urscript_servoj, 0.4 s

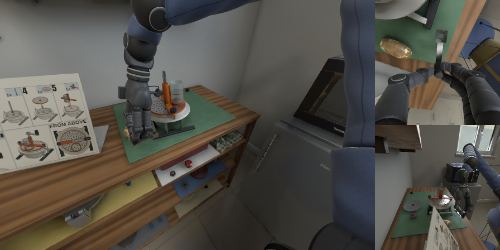R joints 136 24 -107 125 -45 39 -5, 493 96 107, -15 28 -95, -86 -50 -1, 13, tips 0 -18 175, 15 16 177, -15 20 178. Torso joints 398. Base. Camera 140 -20 387, 78 -15 -61, -20 -98 0
servoj([2.3812, 0.4200, -1.8642, 2.1777, -0.7812, 0.6862, -0.0790])
rq_move(233)
set_thumb([0.000, -0.018, 0.175])
set_index([0.015, 0.016, 0.177])
set_middle([-0.015, 0.020, 0.178])
set_torso([0.398])
set_base([0.000, 0.000, 0.0000])

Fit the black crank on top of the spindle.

servoj([2.5034, 0.4457, -1.8716, 2.0234, -0.8877, 0.8795, -0.1318])
rq_move(255)
set_thumb([0.000, 0.002, 0.166])
set_index([0.015, 0.003, 0.171])
set_middle([-0.015, 0.001, 0.171])
set_base([0.000, 0.000, -0.0004])
